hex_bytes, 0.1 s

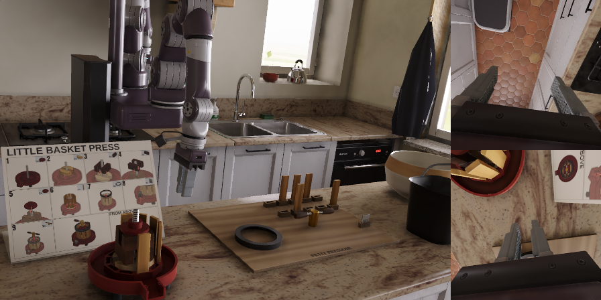R -70 436 1176, -8 100 -5, -51 1 86, 22. L -356 270 2091, 0 100 0, -50 0 87, 94. Base. Camera 623, 2 26 97, 100 -10 0

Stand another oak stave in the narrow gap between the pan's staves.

6DE8357EA7FB7C9801C4E800800800800800800000800800800
